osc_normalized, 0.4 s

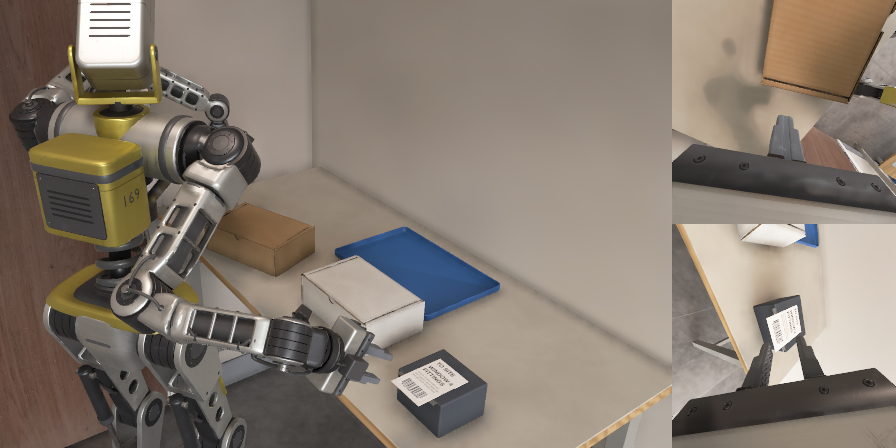R -86 -561 149, 68 -44 -59, 50 -32 81, 34. L 477 70 141, 0 0 -100, -97 23 0, 0. Base. Camera -927 -826 865, 82 33 -46, 38 -92 1

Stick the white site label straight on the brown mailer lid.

[0.000, 0.000, 0.000, 0.000, 0.000, 0.000, 0.38, 0.000, 0.000, 0.000, 0.000, 0.000, 0.000, 1.00, -0.157, 0.000, 0.000]
